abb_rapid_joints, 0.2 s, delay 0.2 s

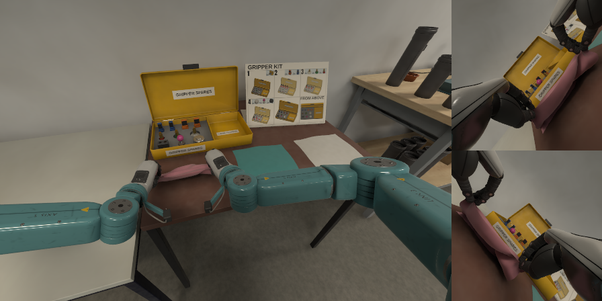R joints 72 34 -90 113 -11 -72 83, 579 -80 66, 58 1 -82, 80 21 57, 0, tips 16 44 122, 22 52 124, 5 53 124. L joints 92 35 -115 115 -6 -73 102, 578 107 66, 57 0 -82, -80 20 -56, 0, tips 17 -43 123, 23 -55 125, 5 -51 123. Torso joints 256. Base. Head -14 41. Camera 170 -21 498, 73 -19 -66, -25 -97 0
T_ROB_R: MoveAbsJ [71.7,34.0,-90.5,113.2,-10.5,-72.0,83.0], vmax, fine, tool0;
T_ROB_R: g_MoveTo 0.0;
T_ROB_R: Set_thumb [15.6,43.8,122.3];
T_ROB_R: Set_index [21.9,52.5,124.3];
T_ROB_R: Set_middle [4.7,52.6,123.6];
T_ROB_L: MoveAbsJ [92.0,35.1,-114.6,115.2,-6.3,-72.5,101.8], vmax, fine, tool0;
T_ROB_L: g_MoveTo 0.0;
T_ROB_L: Set_thumb [16.7,-43.0,122.9];
T_ROB_L: Set_index [22.5,-55.1,125.4];
T_ROB_L: Set_middle [4.5,-50.7,123.5];
Set_torso [255.6];
Set_base [0.0,0.0,0.0];
Set_head [-14.4,41.3];

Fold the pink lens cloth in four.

T_ROB_R: MoveAbsJ [71.3,34.0,-90.6,113.6,-11.1,-72.3,83.1], vmax, fine, tool0;
T_ROB_R: Set_thumb [19.8,71.3,107.1];
T_ROB_R: Set_index [19.6,32.4,114.3];
T_ROB_R: Set_middle [5.0,44.5,119.3];
T_ROB_L: MoveAbsJ [91.5,35.1,-114.7,115.6,-7.5,-73.2,102.1], vmax, fine, tool0;
T_ROB_L: Set_thumb [19.7,-74.0,105.9];
T_ROB_L: Set_index [18.9,-32.0,113.8];
T_ROB_L: Set_middle [4.9,-42.6,119.2];
Set_base [0.2,-0.1,0.0];
Set_head [-14.5,41.3];
